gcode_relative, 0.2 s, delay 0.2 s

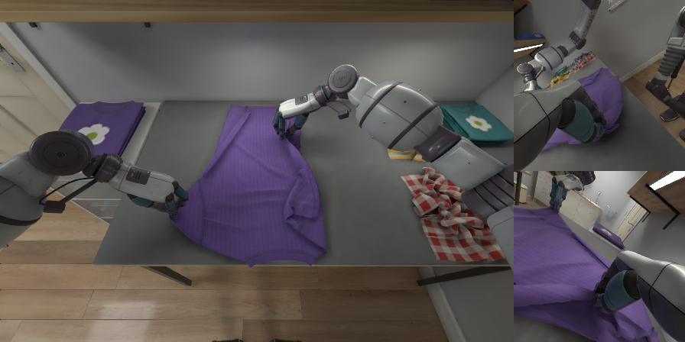R 753 -97 845, 1 20 -98, 7 98 20, 0, tips 22 47 154, 30 62 155, 10 60 155. L 443 221 869, -2 -12 -99, 1 99 -12, 0, tips 18 -48 152, 30 -61 154, 3 -60 154. Base. Head 0 54. Camera 214 0 1366, 58 0 -81, 0 -100 0

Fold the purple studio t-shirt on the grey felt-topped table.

T1 M100 (thumb) -1.1 -3.7 2.6
T1 M100 (index) -0.2 3.2 1.5
T1 M100 (middle) 0.2 2.9 0.7
T2 G91 G1 X0.0 Y-5.0 Z3.1
